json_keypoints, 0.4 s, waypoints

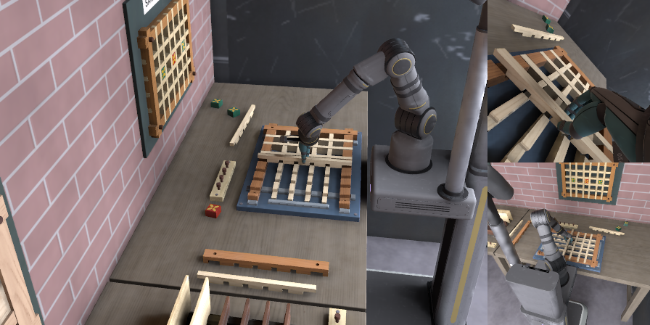R 398 26 43, 2 0 -100, 3 -100 0, 8, tips 13 29 104, 16 50 105, 3 50 105. Base. Camera 275 1659 1072, 17 -83 -54, -98 -18 -2
{"arm": {"points": [396.2, 26.1, 162.8, 398.0, 40.5, 42.8, 398.9, 12.3, 42.8], "thumb": [13.0, 29.3, 104.1], "index": [16.0, 50.1, 105.0], "middle": [3.3, 50.3, 105.0]}, "base": [0.0, 0.0, 0.000]}

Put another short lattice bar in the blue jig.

{"arm": {"points": [395.5, 26.7, 148.4, 397.4, 37.0, 28.5, 398.0, 17.0, 28.5], "thumb": [18.0, 60.7, 87.5], "index": [16.8, 28.3, 94.2], "middle": [3.7, 38.9, 99.3]}}
